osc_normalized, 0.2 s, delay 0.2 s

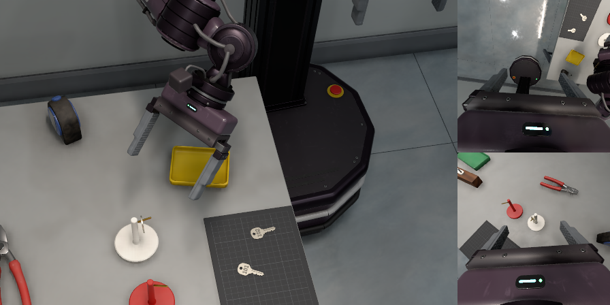R 549 -435 147, 42 -58 -70, -81 -59 1, 110. L 504 -92 361, 0 0 -100, 0 -100 0, 110. Camera 1167 -551 1097, -54 19 -82, 26 96 4

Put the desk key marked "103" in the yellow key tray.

[0.042, 0.009, -0.116, -0.031, -0.010, -0.215, -0.10, 0.000, 0.000, 0.000, 0.000, 0.000, 0.000, -1.00]
